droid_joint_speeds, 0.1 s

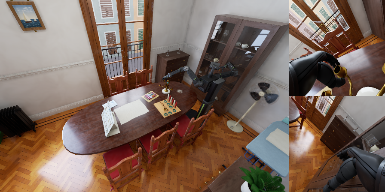R joints 59 134 -67 90 -43 62 133, 215 -645 342, 0 0 -100, 100 0 0, 81, tips 13 -10 103, 18 89 104, 3 90 105, -11 90 102, -24 88 86. L joints 124 2 144 83 -90 -28 -77, 623 416 223, 6 0 -100, -97 -23 -6, 37, tips 13 -15 104, 20 -65 105, 5 -64 106, -8 -34 50, -18 -34 46. Torso joints 704. Base. Camera -795 1778 1497, 63 -41 -66, -52 -85 3

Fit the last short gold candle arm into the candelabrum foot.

[0.00, 0.00, 0.00, 0.00, 0.00, 0.00, 0.00, 0.00, 0.000, 0.000, 0.000, 0.000, 0.000, 0.000, 0.000, 0.000, 0.000, 0.000, 0.000, 0.000, 0.000, 0.000, 0.000, 0.00, 0.00, 0.00, 0.00, 0.00, 0.00, 0.00, 0.53, 0.000, 0.000, 0.000, 0.000, 0.000, 0.000, 0.000, 0.000, 0.000, 0.000, 0.000, 0.000, 0.000, 0.000, 0.000, 0.000, 0.000, 0.000, 0.00]
